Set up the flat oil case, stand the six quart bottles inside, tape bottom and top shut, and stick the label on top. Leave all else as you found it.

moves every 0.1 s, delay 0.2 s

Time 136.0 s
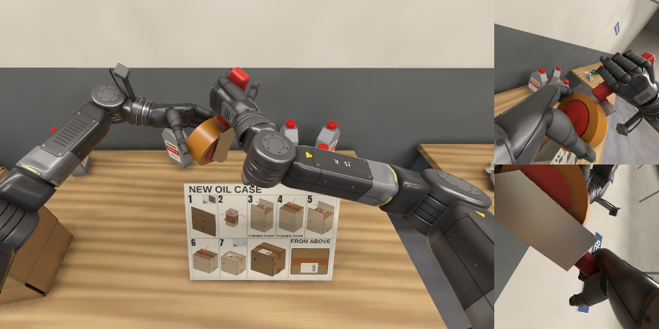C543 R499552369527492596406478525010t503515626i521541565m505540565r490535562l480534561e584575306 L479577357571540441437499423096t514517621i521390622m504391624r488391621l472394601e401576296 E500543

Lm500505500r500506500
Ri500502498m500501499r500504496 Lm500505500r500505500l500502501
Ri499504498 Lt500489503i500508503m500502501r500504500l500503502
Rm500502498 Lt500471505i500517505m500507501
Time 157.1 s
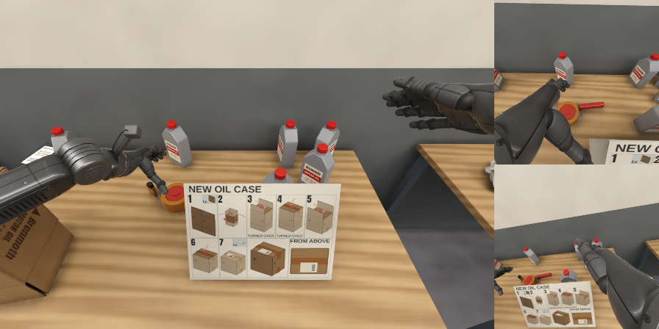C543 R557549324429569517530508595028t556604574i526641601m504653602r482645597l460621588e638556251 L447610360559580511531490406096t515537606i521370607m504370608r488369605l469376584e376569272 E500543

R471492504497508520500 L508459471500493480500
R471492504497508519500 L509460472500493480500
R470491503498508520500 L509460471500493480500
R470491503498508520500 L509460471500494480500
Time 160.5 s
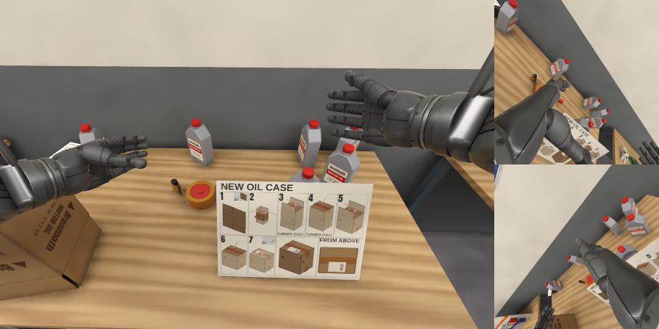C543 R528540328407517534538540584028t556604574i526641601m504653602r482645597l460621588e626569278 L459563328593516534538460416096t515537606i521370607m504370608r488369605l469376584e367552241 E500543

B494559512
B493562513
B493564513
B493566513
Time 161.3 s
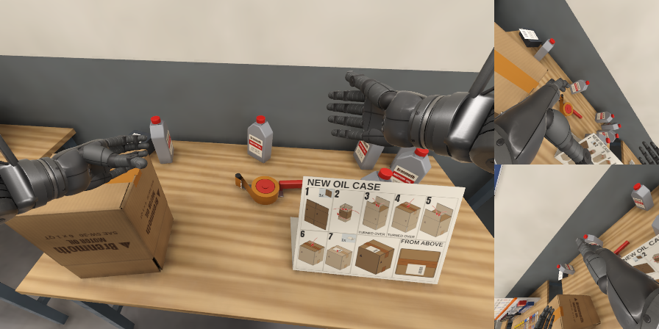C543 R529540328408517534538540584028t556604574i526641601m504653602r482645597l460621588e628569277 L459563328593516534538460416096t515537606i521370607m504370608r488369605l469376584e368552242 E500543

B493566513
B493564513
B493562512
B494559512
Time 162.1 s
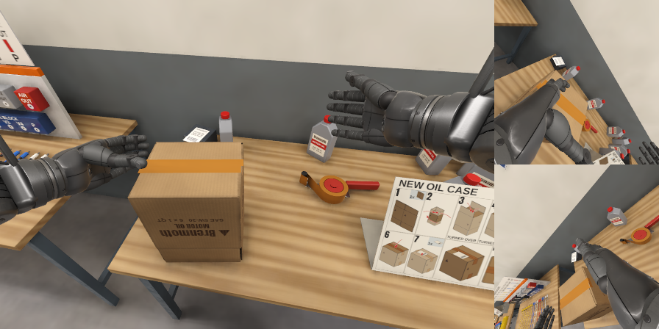C543 R529540328408517534538539584028t556604574i526641601m504653602r482645597l460621588e628569278 L459563329593516534538460416096t515537606i521370607m504370608r488369605l469376584e368552242 E500543

B497535507
B497529506
B497523505
B498516504
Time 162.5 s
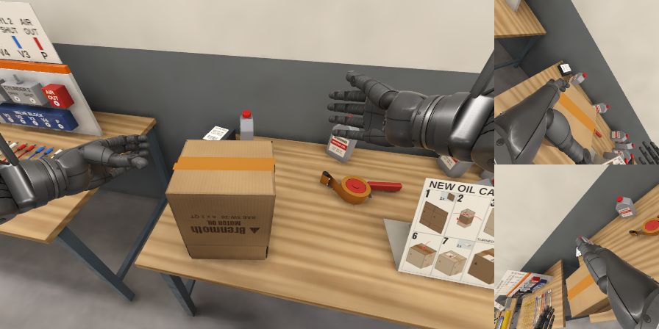C543 R529540328408517534538539584028t556604574i526641601m504653602r482645597l460621588e627569277 L459563328593516534537460416096t515537606i521370607m504370608r488369605l469376584e367552242 E500543

B499510502
hold
hold
hold
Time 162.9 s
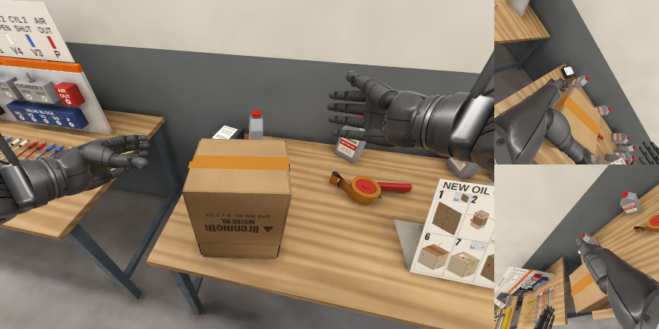C543 R529540328408517534538539584028t556604574i526641601m504653602r482645597l460621588e626569277 L459563329593516534537460416096t515537606i521370607m504370608r488369605l469376584e366552242 E500543

hold
hold
hold
hold
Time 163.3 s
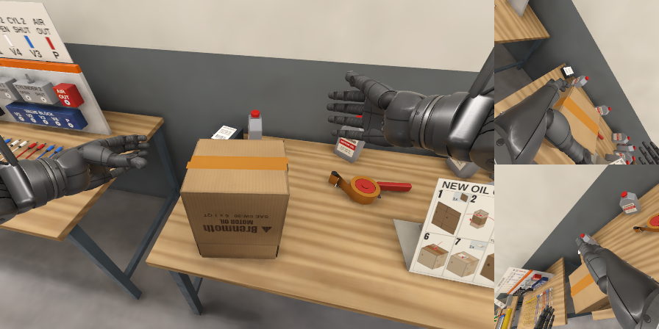C543 R529540328407517534538540584028t556604574i526641601m504653602r482645597l460621588e624569278 L459563328593516534538460416096t515537606i521370607m504370608r488369605l469376584e364552241 E500543

hold
hold
Lt501499500
Lt522487507i501497499m500497500
Lt552455509i503495497m500490500r499496499l499500499
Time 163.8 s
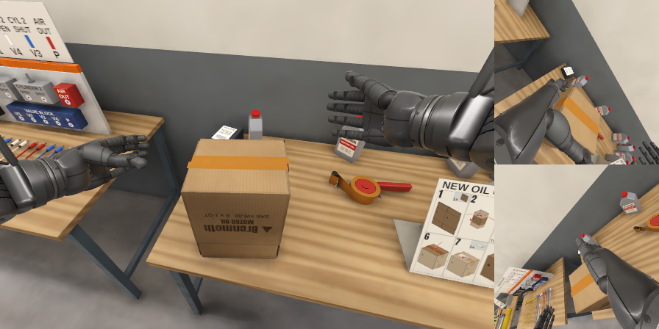C543 R529540328408517534538540584028t556604574i526641601m504653602r482645597l460621588e625569278 L459563328593516534538460416096t515537606i521370607m504370608r488369605l469376584e365552241 E500543

Lt564422494i505489492m500485498r497491497l496500500
Lt541400471i504492494m500482494r496491496l493499499
Lt495404459m500491497r496493496l492502501
Lt474437472i501497497r498497498l494501500
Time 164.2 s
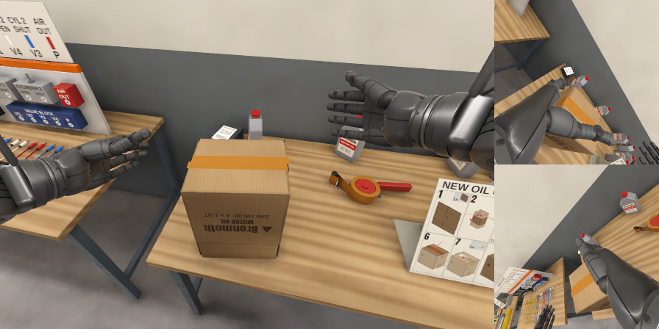C543 R529540328408517534538540584028t556604574i526641601m504653602r482645597l460621588e625569278 L459563328593516534538460416096t568495615i524364603m504359608r486364603l468377586e365552241 E500543

Lt475471487m500498499r499498498
Lt487492498r500498498l499501500
R500502501 L501500501t492497500l499498497
R501508503 L502502504t495498500
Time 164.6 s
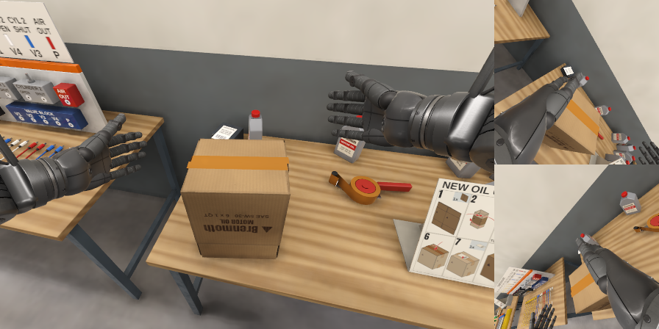C543 R529540328408517534538540584028t556604574i526641601m504653602r482645597l460621588e625569278 L459563328593516534538460416032t563400575i526357597m504348604r483357599l461380589e365552241 E500543

R501519507 L504506509
R502533513 L506510515
R502545517500501500500 L508514520500501500500
R502553520 L509516524
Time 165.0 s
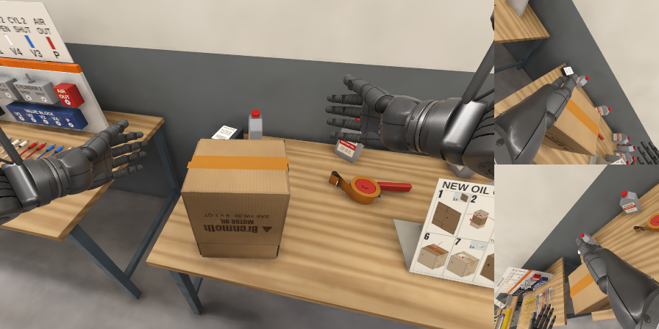C543 R529543330408517534538539584028t556604574i526641601m504653602r482645597l460621588e625571276 L459564330593516534538460416030t556397574i526357597m504346602r483355597l460380589e365553243 E500543

R501556520 L510519524500501500500
R501557519500501500500e498526480 L510523522
R499557515e497525481 L510530518500501500500
R497557509500502500500e494527482 L509539511
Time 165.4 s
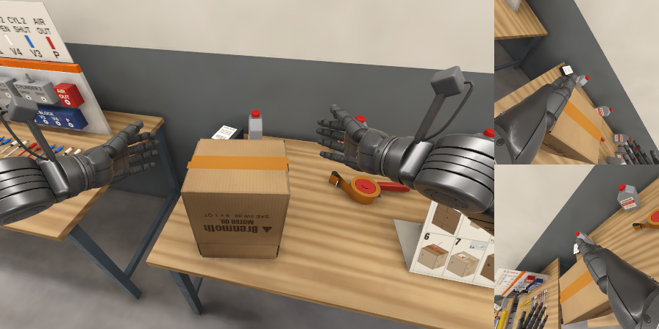C543 R529562337408517535539539583028t556604574i526641601m504653602r482645597l460621588e626581268 L463570338593516533536460416030t555396574i526357597m504346602r483355597l460380589e367561252 E500543

R494558504e491530481 L508548505
R493557501e489530481 L507553501500500500500
R493551499500501500500e489527482 L507549500
R495538499e491521486 L506538499
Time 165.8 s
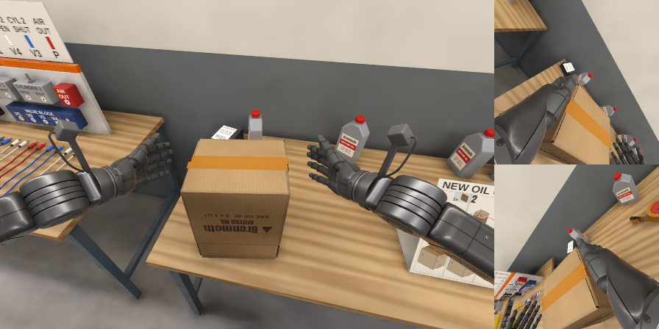C543 R528584341408516536540539583028t556604574i526641601m504653602r482645597l460621588e623591261 L466584343594516531535460415030t555396574i526357597m504346602r483355597l460380589e370570257 E500543

R497524500e493513492 L504524499500500500500
R499511500e496506496 L502512500
R500504500e499502498 L501504500
Re500501500
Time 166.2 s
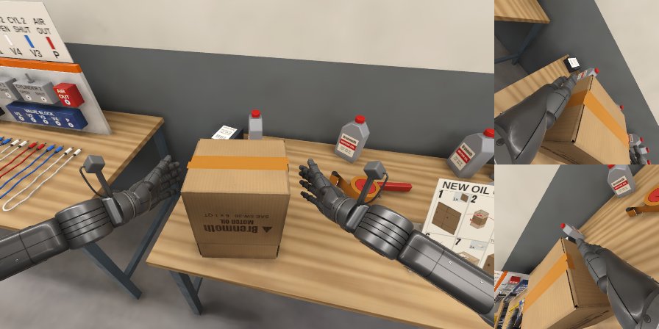C543 R526600341408516537540539583028t556604574i526641601m504653602r482645597l460621588e620599256 L468600343594516531535461415030t555396574i526357597m504346602r483355597l460380589e373579257 E500543

hold
hold
R498508499503501500500 L503507499503501500500
R494520498507501500500 L506520498506501500500e511530489
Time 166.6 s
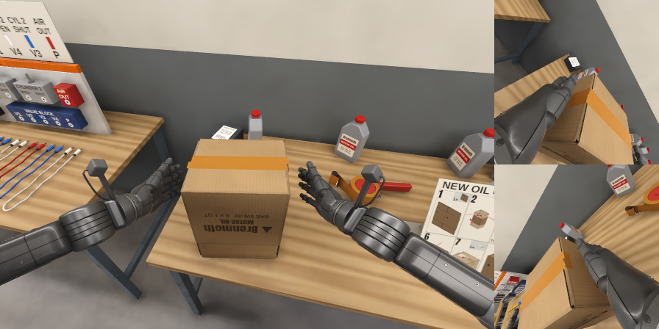C543 R526601341408516537540539583028t556604574i526641601m504653602r482645597l460621588e620600255 L469601343594516531535461415030t555396574i526357597m504346602r483355597l460380588e373579257 E500543

R488535497510501501500 L511535498510501500500e521552480
R484543496513501501500 L514543497513501500500e531563474
R480538496511502500500 L518538497511501500500l500498497e531554478
R478523497507501500500 L520523497507500500500e526537488
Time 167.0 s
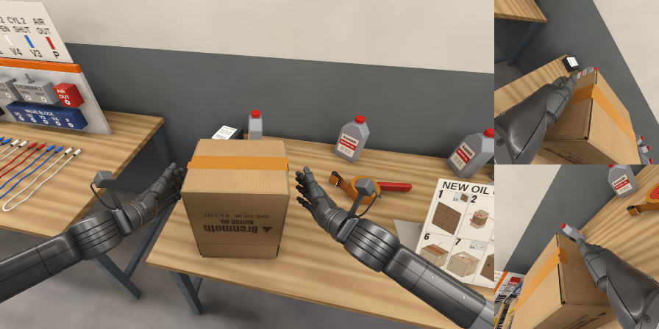C543 R524607341409513539541533585028t556604574i526641601m504653602r482645597l460621588e615607251 L471607343594514531534467412030t555396574i526357597m504346602r483355597l460380588e377589253 E500543

R479507500503501500500 L520507498
R483502501 L517501499
R490496501 L513496500
R496491501i500501498 L511490501500501499500m500503502l499498497
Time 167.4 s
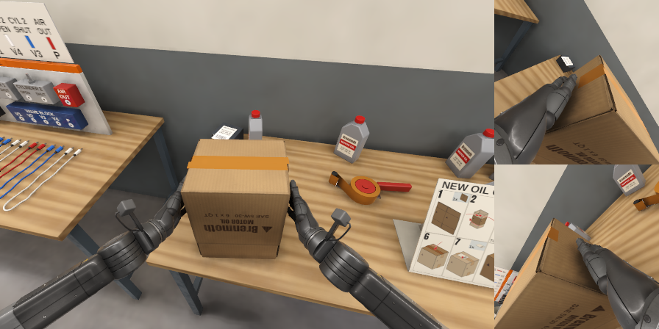C543 R516618340409509541542524588028t556604574i527641600m504653602r482645597l460621588e603618244 L478618342594510531533477409030t555396574i526357597m504346602r483355597l461380589e387605248 E500543

R505489503500501501500i500500499r500501499l500502497 L518488505500504499500m500503503l499498497
R515490505500502501500i500497503r500501499l500502497e512492504 L526490510500506499500t499499500i501502503m501503502
R524494508500503501500i500500499m500498503 L534494515500508499500t502500500m501503503r500502503
R529497510500503501500i500497502l500501497 L539496517500509498500t500499500i501503504l500499497
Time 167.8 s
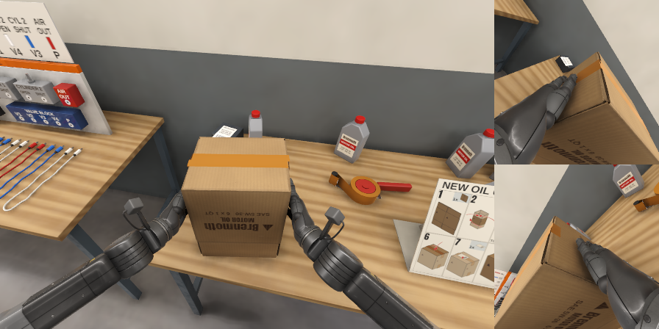C543 R515616341411510544545523586030t556604574i527644596m504655600r482646596l460622587e601620244 L481616343594511533534477409032t555396574i526355595m504345599r482354596l460378586e389606250 E500543

R530498510500504501500i500496502m501497504l500501497 L540497518500509499500t501500500i501502503m500504505l500499497
R530498509500504501500i500499499m501498502 L540497517500509499500t501501500m500505506l500499497
R527499509500504501500i500498500r500499502l500499500 L537498516500508499500t499500500i501502502m500503504l499499497
R525501508500503501500i501500498l500500499 L533500514500508499500i501503504l499499496
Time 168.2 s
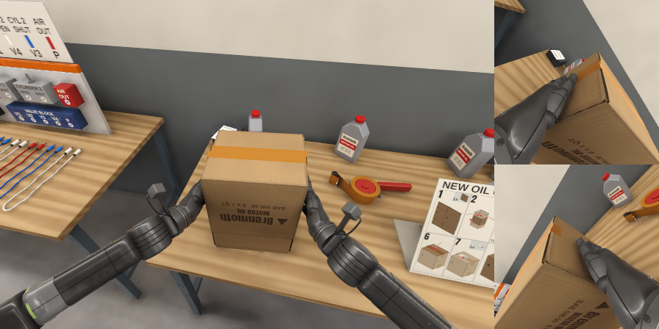C543 R526615344414510550551523583031t556604574i527645595m504656600r482647595l460623585e606617242 L493615349596511525527476407031t556396574i526355595m504345599r482354596l460377586e395607263 E500543

R517503506i501498501m500495506r501498502l500499500 L524503509500506499500i501503503m501503504l499498495
R508506503m500494507 L514506504m501504505l500499497
R505506499501499501500i500498503m500493508l500499502e504497497 L502507501500503499500i501503503l501501502
R508503497i500498503m500492508r501496504l500500501e508494495 L492504500i501502502m500504505r500502502l500500501
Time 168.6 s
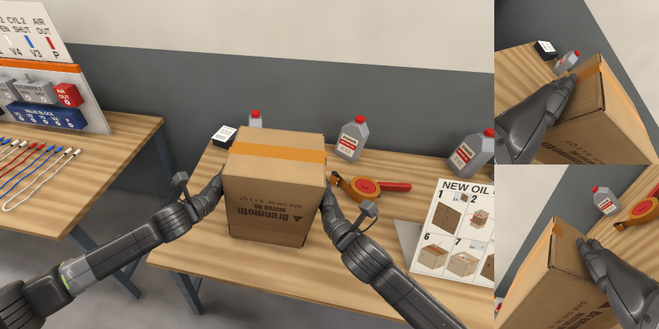C543 R537616348418510556557524579032t556604574i527645592m504656598r482648594l460623584e608615239 L504616354598511519521476405031t555396574i527356596m504345600r482354596l460377583e402607273 E500543

R515495495500498502500i500498504m500493508r500496505l500499502 L484495502i500502501r500502502l500502503
R522487495498498502500i500498503m500494506r500498502l500500501 L478487504498502500500i500501499r500500499l500501501
R524470496496499501500i499498503m500500501r499501500 L477470506496501501500i499498497m500499498e471459515
R521453498494500501500i499499502m500504496l500501499 L479454506494501501500i499496496m500497497r500498498e469447520
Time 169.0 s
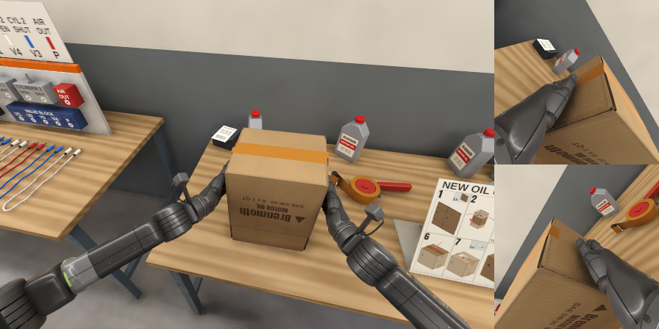C543 R541618347418509556556524579028t556604574i527643595m505650605r483644598l460622585e611613237 L502617355598510517519476405026t555396574i528360601m505349605r482356599l460377584e401606273 E500543

R518441499493500501500r500501499 L482441506493500502500r500499499e471438522
R516438498492500502500i500501500m500503497 L484438505492500502500e475436519
R515437498492499502500i500502498 L486436504492500502500t501500500i501497497e480435516
R513436498492499502500r500499500 L488436503492501502500i501498497
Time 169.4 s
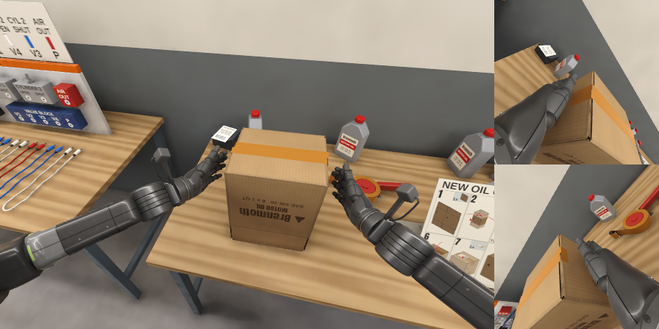C543 R549603346417512555556530577028t556604574i526642598m505652603r482645598l460623585e624598241 L494603358598512515518470406029t555396574i526359600m505346602r482355597l460378585e390588279 E500543

R512434499492499501500r500499500 L489434503492501502500i500497496
R510435499492500501500m500500499r500499500 L490435504493501502500i500500499
R508442499493500501500r499504494 L491442503494501501500i500501501
R506453499495499502500m500500499 L493453502494500501500
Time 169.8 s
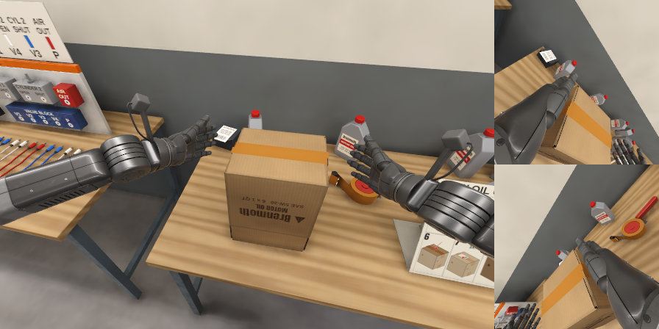C543 R554579346417516553554540574030t556604574i526643597m505654602r483640603l460623585e634576247 L489579359598516514520460410030t556396574i527356596m505346602r482355597l460378585e384565284 E500543

R504470499497499501500 L496469500
Rm500500501r500504495
R500496499 L500496499
hold
